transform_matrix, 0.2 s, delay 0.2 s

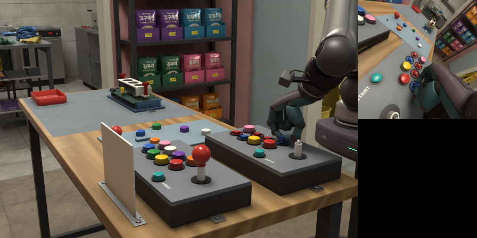R 475 186 50, 0 0 -100, 11 -99 0, 4, tips 18 32 106, 18 59 108, 7 43 72, -10 41 64, -21 40 58. Camera 1038 922 363, -36 -89 -28, -92 38 -1
matrix: 0.994 0.107 0.003 0.475 0.107 -0.994 -0.002 0.186 0.003 0.003 -1.000 0.050; gripper: 0.004; thumb: 0.018 0.032 0.106; index: 0.018 0.059 0.108; middle: 0.007 0.043 0.072; ring: -0.010 0.041 0.064; little: -0.021 0.040 0.058

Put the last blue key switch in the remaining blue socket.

matrix: 0.996 0.090 0.002 0.475 0.090 -0.996 -0.003 0.186 0.002 0.003 -1.000 0.043; gripper: 0.003; thumb: 0.018 0.034 0.106; index: 0.018 0.058 0.108; middle: 0.006 0.044 0.072; ring: -0.010 0.041 0.063; little: -0.021 0.040 0.057
